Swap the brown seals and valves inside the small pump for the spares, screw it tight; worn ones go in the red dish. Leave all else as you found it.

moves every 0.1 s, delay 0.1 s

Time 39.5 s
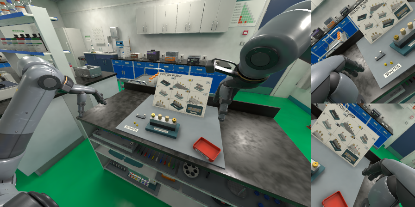C531 R557548326500600500541500591096t517487622i529606624m506607625r482607621e612532251 L426566350500600500460500409096t517513622i529394623m506393625r482393621e387584277

hold
B505500506
B518500521
R500501502 L500501501 B533501540
L500503505 B544502554
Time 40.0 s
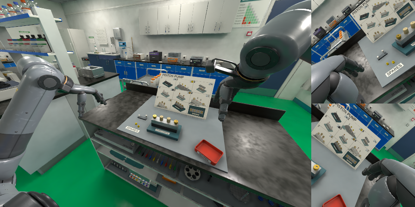C531 R557548326500600501541499591096t517487622i529606624m506607625r482607621e612532250 L426566351500600501460501409096t517513622i529394623m506393625r482393621e387585279

R499503506 L499503505 B548503558
B544502551
B532501535
R500497495 B515500515
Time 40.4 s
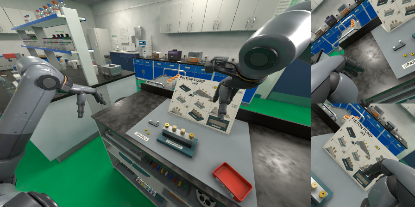C532 R556549326500600500541500591096t517487622i529606623m506607625r482607621e612532247 L426567350500600500460500409096t517513622i529394623m506393625r482393621e387584275

L501497495
R501497494
hold
hold
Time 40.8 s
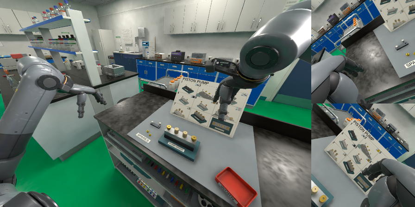C531 R557548326500600500541499591096t517487622i529606623m506607625r482607621e612532252 L426566351500600501460500409096t517513622i529394623m506393625r482393621e387585278

hold
hold
hold
hold
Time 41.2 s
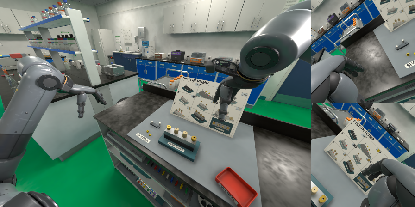C531 R557548326500600500541500591096t517487622i529606623m506607625r482607621e612532251 L426566350500600500460500409096t517513622i529394623m506393625r482393621e387585277

hold
hold
R500496500e500496500 L500496500e500496500
R500489499e500489500 L500489499e500489500
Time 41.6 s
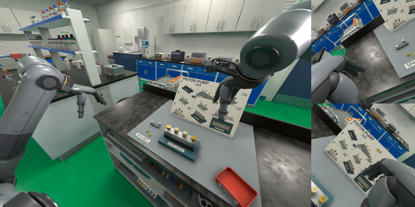C531 R557548326500600500541500591096t517487622i529606623m506607625r482607621e612532251 L426566350500600500460500409096t517513622i529394623m506393625r482393621e387585277

R500481499e500482500 L500481499e500482500
R500476500e499478500 L500476500e500477502
R500474500e499477501 L500474500e500476503
R500476500e499478500 L500476500e500477502
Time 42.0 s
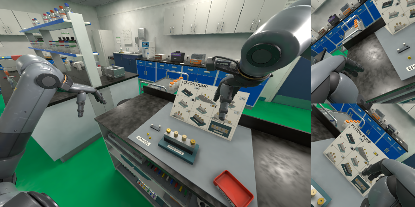C531 R557547326500600500541500591096t517487622i529606623m506607625r482607621e612533252 L426565350500600500460500409096t517513622i529394623m506393625r482393621e387585278

R500480500e500480500 L500480500e500480500
R500482500e501481500 L500481500e500481499
R500485500e501482499 L501485500e500483497
R500492500e501489499 L501493500e500490496
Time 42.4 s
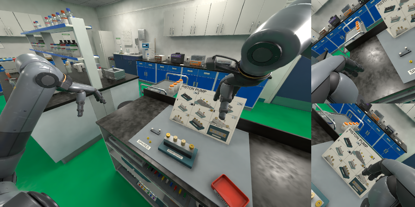C531 R557547326500600500541500591096t517487622i529606623m506607625r482607621e612533252 L426565350500600500460500409096t517513622i529394623m506393625r482393621e387585278

hold
hold
hold
hold
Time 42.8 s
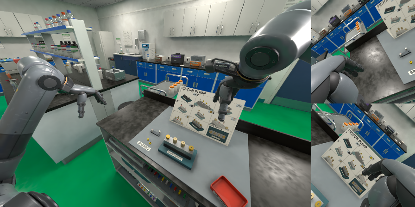C531 R557548326500600500541500591096t517487622i529606623m506607625r482607621e612532251 L426567350500600500459500409096t517513622i529394623m506393625r482393621e387584277

hold
L500499499
Lr501516502
Lr504543493
Lr505561466
Lr503546449
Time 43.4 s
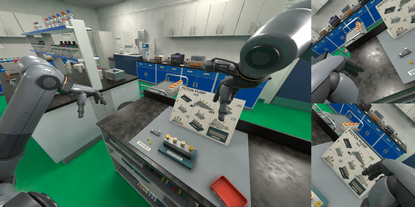C531 R557548326500600500541500591096t517487622i529606623m506607625r482607621e612532251 L426566350500600500460500409096t517513622i529394623m506393625r484414622e387584277

Lr501521460
hold
Lr500501493
R501500500t500501501i500499501m500498500r500498500 Lt500499501i500501501m500502500r500499495
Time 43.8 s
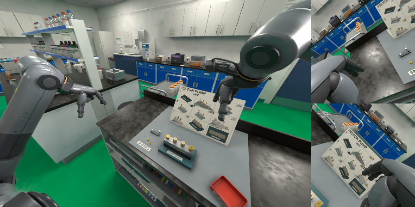C531 R557548326500600500541500591096t517487622i529606623m506607625r482607621e612532252 L426566350500600500460500409096t517513622i529394623m506393625r487460572e387584277

R507502497t500507502i499493501m500493500r501493500 L507501500500507500500t500493502i499507501m500507500e497494497
R514505494t500511501i499489501m500488500r501488500 L518503499500516500500t500489502i499511501m500512500e495489497
R526510490t500514501i499486500m500488500r501489500 L533505497499529500500i499514500m500512500
R538514486t500512500i499488500m500488500r501489500 L546507496499541500500t500489500i499512500m500512500
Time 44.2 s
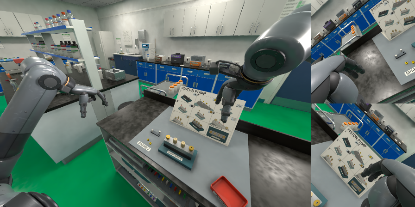C531 R560549324500600500541500591089t517494623i528598625m506600625r483599621e615533249 L430567350499600500449500414089t517507624i528402625m506400625r487459567e386582276

R547519483t500511500i500495500m500488500r501489500 L555508498500547500500t500490500i499512500m500512500
R551522481t500512500i499493500m500496500 L560510497500549501500t500490499i499513500m500512500
R551523481t500502500i500498500m500499500r500499500 L560510497500549501500t500489500i499512500m500512500
R548525482t500505500i500496500m500498500r500498500 L558511497500549500500t500489500i499512500m500512500
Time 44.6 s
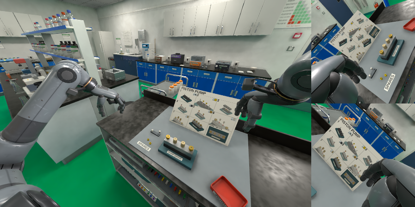C531 R579557317500600500541499591061t517509624i527587625m506586625r484586621e623538229 L452571349497600500406497465060t517494624i527418625m506416625r487459567e388576287

R546529482t501524496i499487499m500490499 L558512497500549499500t500489500i500505500m500511500e531486548
R545532483t500499500i500499500m500497500r500498500 L559513498500549500500t500490500i500505500m500505500e545499553
R541534485 L560514498501549500500t500499500e549491550
R535536487 L561515498501549500500t501483496i499512498m500510497r500500498e551478545
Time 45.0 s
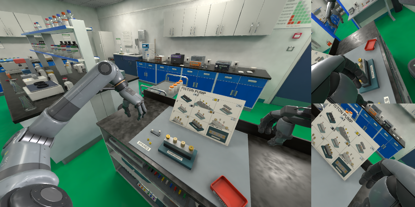C531 R599570309500600500541500591039t517523623i526577624m506580624r484584621e624538206 L478576348496600502408496539035t517480624i526429625m506429625r487459567e402570308

R524533490 L559516498501549500500t500498500i500501500m500502500r500501500e554474539
R514527494m500501500 L558517498501549499500t501488498i500505499m500506499r500500499e563473535
R507519498 L558519498502549499500t499504501i500495501m500496501r500500501e566473527
R502514499 L557520498502549499500e572470520
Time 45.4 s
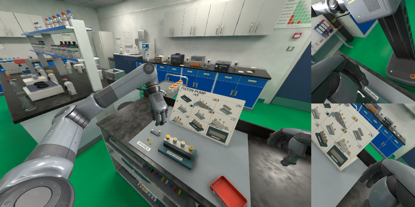C531 R610584305500600500541500591057t517510624i527583625m506583625r484584621e621536196 L505583346498600504461495592022t517472623i525435624m506434624r487460566e427560326

R500507499 L554523498503549499500e571468510
R500502499 L550525499503549498500e570471501
L538524499503549498500e562472495
L526522500503548498500e547472490
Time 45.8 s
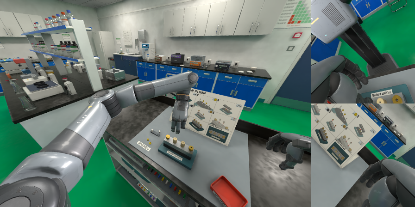C531 R611588305500600500541500591057t517510624i527583625m506584625r484584621e621536196 L526592345501600506526494596027t517475623i525431625m506431624r487460567e458547331

L513518501502539498500e529475490
L505513501501528499500e514485493
L501508501501515499500
hold
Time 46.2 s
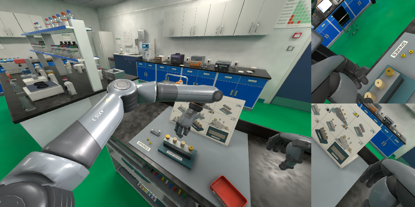C531 R611588305500600500541500591057t517510624i527583625m506584625r484584621e621536196 L536602345506600505581492559028t517475623i526431625m506431624r487460567e473538327

hold
L500500499500500500500
L500500499
hold
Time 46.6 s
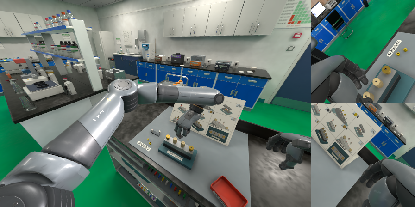C531 R611588305500600500541500591057t517510624i527583625m506584625r484584621e621536196 L537602345507600505583491555028t517475623i526431625m506431624r487460567e473538327

R501500500 L500500499500501500500
L500501496500503500500
L500503494500503500500
L499506493500502500500
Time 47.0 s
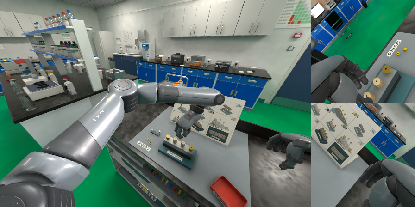C531 R611588305500600500541500591057t517510624i527583625m506584625r484584621e621536196 L537603344507600505584491553028t517475623i526431625m506431624r487460567e473538327

R499500500 L499509493
L499511494
L499512494
L500512493
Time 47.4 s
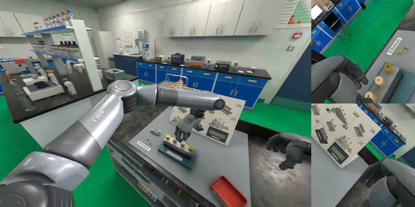C531 R611588305500600500541500591057t517510624i527583625m506584625r484584621e621536196 L536606342507600505585491551028t517475623i526431625m506431624r487460567e472539328

L500512494
L500512497e501502500
L500512499
L500509500
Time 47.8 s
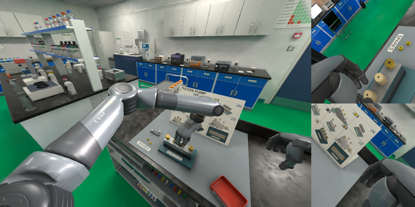C531 R611588305500600500541500591057t517510624i527583625m506584625r484584621e621536196 L536612339507600505585491551028t517475623i526431625m506431624r487460567e472541328

L499508500t500496500i500505500m500504500
L500505501
L500503500t500496500i499506499m500504500
Lt500501500i499506500m500504500
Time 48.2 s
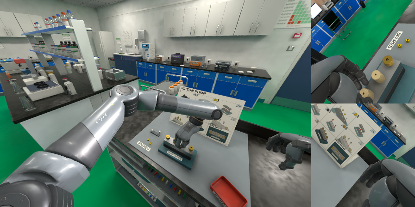C531 R611588305500600500541500591057t517510624i527583625m506584625r484584621e621536196 L536615339508600504585491551023t517473623i525435625m506434624r487460567e473543328

Lt500502500m500504500
L499500500i500504500m500504500
Li499506500m500505500
Lm500505500
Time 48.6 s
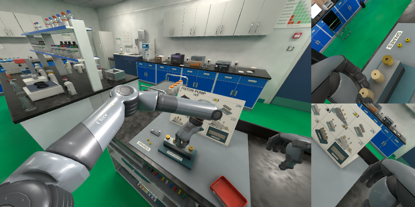C531 R611588305500600500541500591057t517510624i527583625m506584625r484584621e621536196 L536616339508600504585491551019t516475623i525441625m506438624r487460567e473543328

Li500501500m500502500
Lt501485497i499507497m500505497r500500499
Lt503470490i499514493m500511493r500500497
Lt505460482i498520490m500517490
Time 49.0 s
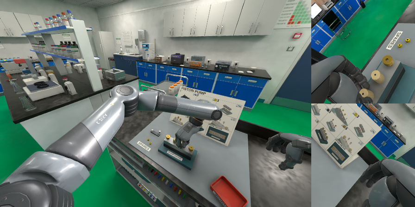C531 R611588305500600500541500591057t517510624i527583625m506584625r484584621e621536196 L536616339508600504585491551014t516473623i524444625m506441624r487460566e473543328

Lt505462483r500500497
Lt505462483i498520491m500519490r500500497
Lr500500497
Lr500500497
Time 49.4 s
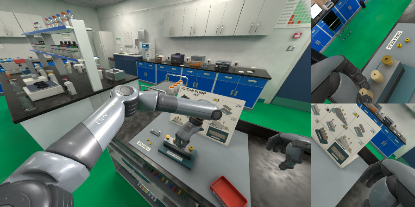C531 R611588305500600500541500591057t517510624i527583625m506584625r484584621e621536196 L536616339507600504585491552012t516471623i524445624m506441624r487460563e473543328

L500499499500497500500
L500499499500491500500r500499497
L500499499500484500500
L500499498500477500500
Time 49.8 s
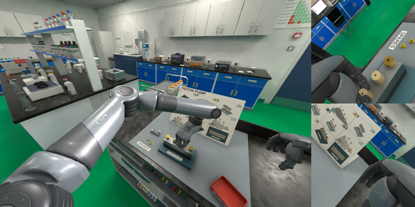C531 R611588305500600500541500591057t517510624i527583625m506584625r484584621e621536196 L536616339507600505580492559012t515471623i524446624m506441624r487459559e473543328

L501499498500470499500t508462482i499518491r500499498e490498502
L501499498500462499500
L502499498500456500500t512462482i499515492m500521489r500499499e480497503
R501499499 L504499498500452499500i499510495m500523488
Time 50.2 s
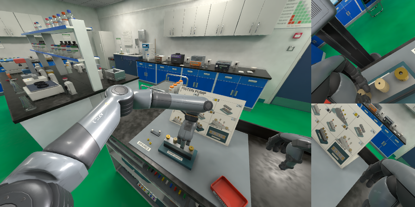C531 R611588305500600500541500591057t517510624i527583625m506584625r484584621e621536196 L535616339503600508542492590005t516468622i523454621m506439625r486458557e469543329

L506499498500449499500t504468485i499509496m500527486e469491502
R503501499 L508499501500446499500t502472487i499510496e468489501
L510498505501445499500t503470485i499513494m500522490e465486498
L509498508501446498500t503468484i499514494m500523489e465482495
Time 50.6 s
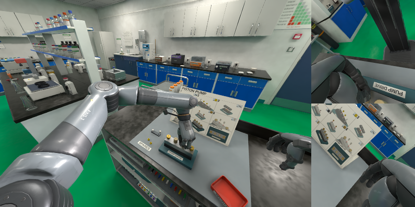C531 R611587305501600500541499591057t517510624i527583625m506584625r484584621e622536196 L536616338497600508477492597000t519462621i523454621m506441624r486457557e457540331

L507498511501445498500t504468483i499515493e468477492
L506499512501445498500t505467482i499517492m500523488e475471489
R500502505 L503499514501449498500i498519491m500523488e484465486
L500498513501458498500t507472484i498520490m500524487
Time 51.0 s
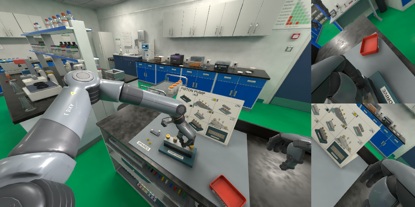C531 R611588305500600500541500591057t517510624i527583625m506584625r484584621e621536197 L537616337491600504410491543000t514454619i524451624m506444625r486457557e443531328

R497500504 L497499506500466499500t508475486i498521490
L499498500500470499500i499517490m500518489
R500499498 L502498500501478499500t508473485m500518489e531457478
R502500499
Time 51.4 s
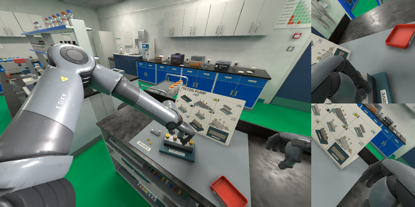C531 R611588305501600500541500591057t517510624i527583625m506584625r484584621e622537197 L537616339491600499401491494000t514455619i523453624m506450624r486457557e446514321

R502501500 L502500501500498500500
hold
R499499500 Lt507475487i499515492m500517490r500499499
Lt505482491i499511495m500513493r500499498
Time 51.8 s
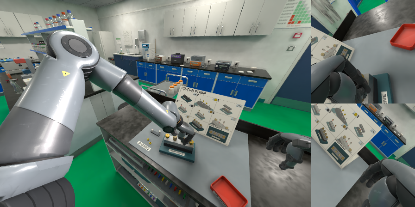C531 R611588305500600500541500591057t517510624i527583625m506584625r484584621e621536196 L537615338491600499401491489000t514454619i524452623m506449624r486457556e451508317

Lt504490495i499507497m500509495r500499498
Lt503497498i500503499m500505497r500499498
Lt502504500i500499500m500501499r500499498
L499498500t501507501i500497501m500499500r500500501
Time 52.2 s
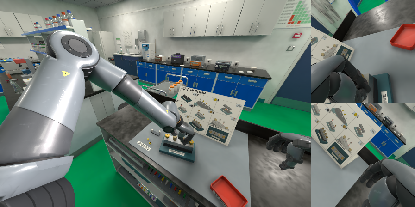C531 R611588305500600500541500591057t517510624i527583625m506584625r484584621e621536196 L537615338491600499401491489000t514456620i524451624m506449625r486456554e451508317

L499494499r500501503
L500492499500504500500t500506502i500497502m500498501r500501504
L500491500500512500500t500509502i501491501m500491501r500502506
L498493503500521501500t500513502i501485501m500484501r500502507
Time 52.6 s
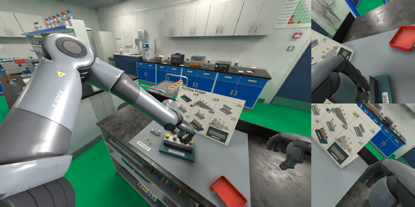C531 R611588305500600500541500591057t517510624i527583625m506584625r484584621e621536196 L537613338491600500401491494000t515463621i524446626m506447625r487458558e448509318

L498496506500529501500t501513502i502481501m500484500r500502507e483540518
L499498508500536500500t501508501i501490500r500501505e497537516
L501499510500541500500i500497498r500500503
L502500510500543501500
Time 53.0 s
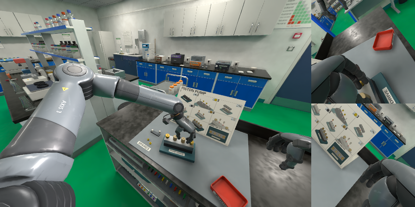C531 R611588305500600500541500591057t517510624i527583625m506584625r484584621e621536196 L537611341492600504409491540030t516476623i526430626m506430626r487460566e441525325

L502502508501542501500i500500499m500500499e528526511
L501502506501538500500t501499500m500501499e527517506
L500501503500528500500e522510503
L500501501500518500500
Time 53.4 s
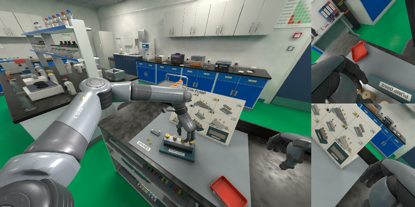C531 R611588305500600500541500591057t517510624i527583625m506584625r484584621e621536195 L538611344495600507442492581030t516476623i526430625m506430625r487460567e450537329

hold
L499501501501502501500
hold
L500500500500500500500
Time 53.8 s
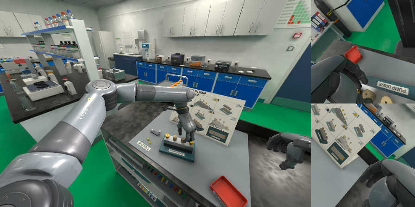C531 R611588305500600500541500591057t517510624i527583625m506584625r484584621e621536196 L538611345496600508456491590029t517476623i526430625m506430625r487460567e454539330

hold
L500499500500504500500
L500497500500517500500
L501496500501531500500
L502498500501541500500e532506498
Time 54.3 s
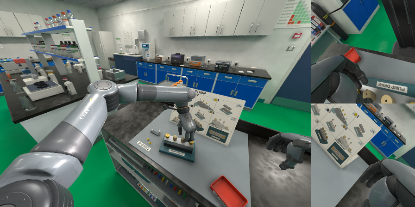C531 R611587305500600500541500591057t517510624i527583625m506584625r484584621e621536196 L538610345497600508467492594029t517476623i526430625m506430625r487460567e457540330

L501500500501546500500
L500500499501548500500e530504495
L499500499501546501500
L499500500501539501500
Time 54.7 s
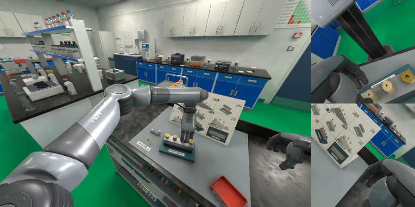C531 R611588305500600500541500591057t517510624i527583625m506584625r484584621e621536196 L538610345504600508532491594029t517476623i526430625m506430625r487460567e469543329

L499500501501529500500e511498497
L499500500500515500500
L500500500
hold
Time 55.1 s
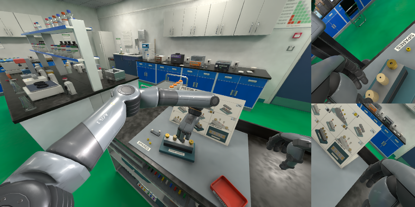C531 R611587305500600500541500591057t517510624i527583625m506584625r484584621e621536196 L538610346507600506569491572029t517476623i526430625m506430625r487460567e475542327

hold
L500501501501500501500
L499503503501501501500
L499506502
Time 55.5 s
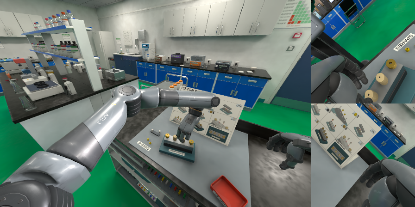C531 R611587305500600500541500591057t517510624i527583625m506584625r484584621e621536196 L539610346506600506569491571029t517476623i526430625m506430625r487460567e475543327

L500509501
L500510500
L500509500t500499500i500502500m500503500
L500506500t500496500i500505500m500505500
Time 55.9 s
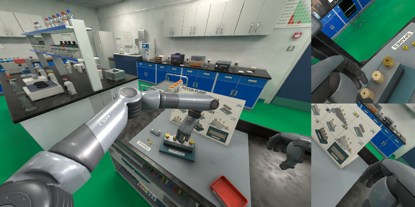C531 R611587305500600500541500591057t517510624i527583625m506584625r484584621e621536196 L538614346506600506570491571029t517476623i526430625m506431625r487460567e476545327

L500504500m500505500
Lt500497500i500505500m500505500
Lt500497500i500505500m500505500
Li500505500m500505500
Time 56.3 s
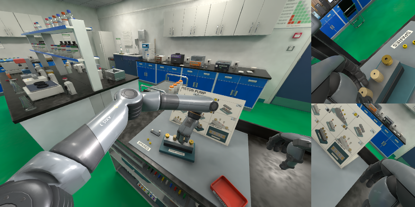C531 R611587305500600500541500591057t517510624i527583625m506584625r484584621e621536196 L538615346506600506570491571019t517472623i525436625m506437625r487460567e476546327

Lt500502500i500505500m500500499
Li500505500
Lt500499500i500502500m500502499
L500500500500499500500t501486497i500506498m500508498r500500499
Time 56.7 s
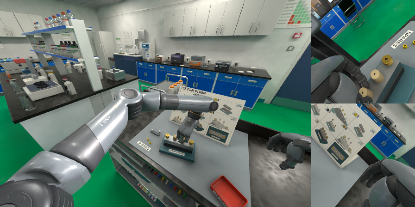C531 R611587305500600500541500591057t517510624i527583625m506584625r484584621e621536196 L538615346506600506570491571018t517473623i525441625m506437624r487460567e476546327

L500500500500493500500t502475492i499511495m500513495r500500497
L500499499500486500500t503472489i499513494m500515493
L500499499500479500500t503473490r500500497
L501499498500472500500t504473490i499512495m500515493r500500497e491497503
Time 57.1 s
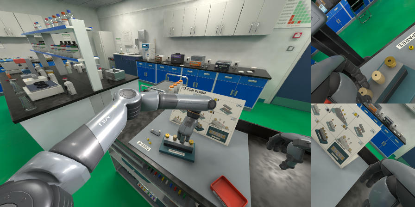C531 R611587305500600500541500591057t517510624i527583625m506584625r484584621e621536195 L538615346504600508559491581012t515470623i524443624m506439624r487460564e475546327

L501499498500464499500t506469488i499513495m500517492r500500497
L502499498500459499500t509465484i499514494m500520490r500500497
L503498498500453499500t507464482i499514494m500522489r500500497e470493505
L505499498500448499500t504467483i499508496m500524487
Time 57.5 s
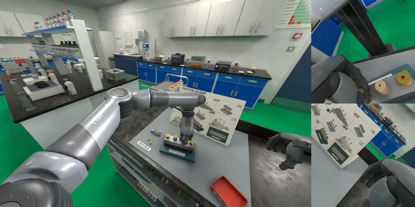C531 R611588305500600500541500591057t517510624i527583625m506584625r484584621e622536196 L538616346499600509507491599001t520462621i524453620m506437625r487460560e468546330

L507499500500446499500t501471484i499510495m500523489r500499498e463486501
R503501500 L508499505501446498500t501474486e464481498
L507500509501447498500i499516493m500520490r500499499e467478495
R501502504 L504500510501447498500t502475486r500499499e471474492
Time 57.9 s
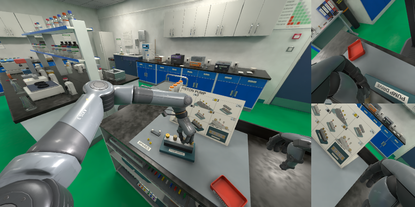C531 R611587305500600500541499591057t517510624i527583625m506584625r484584621e621536197 L538616343492600506434490575000t520455619i524447623m506443623r487459558e452540331

L502500513501450498500t502475486i499518492m500519491r500499499e481470490
L499500512501454499500i498520491m500519490r500499499
R498500503 L495500511501462499500t504478487m500519490
R496499503 L493500510501474499500m500520489
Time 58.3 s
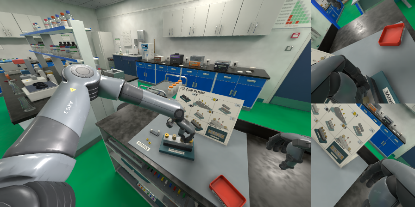C531 R611588305500600500541500591057t517510624i527583625m506584625r484584621e620536197 L539616343490600501401490514000t517451618i524446624m506444624r486457556e443526327

R496500504 L492501510501481499500t505478488i498521491
L492501511501484500500m500522488e516472487
L492501511501484501500e524469484
L492501512502484501500t506479487i498521490e529469481
